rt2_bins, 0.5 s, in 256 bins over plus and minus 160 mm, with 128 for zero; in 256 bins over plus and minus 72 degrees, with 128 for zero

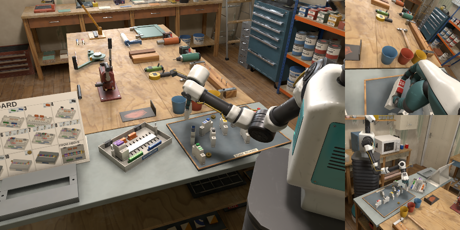R 491 -484 161, 20 2 -98, 12 -99 0, 25, tips 15 19 124, 14 73 125, 7 45 62, -10 43 56, -22 42 51. Base. Camera 136 598 812, 32 -79 -53, -93 -37 -1

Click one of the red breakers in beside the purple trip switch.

0 192 207 127 128 128 171 228 128 128 128 128 128 128 128 128 128 128 128 128 128 128 128 128 128 128
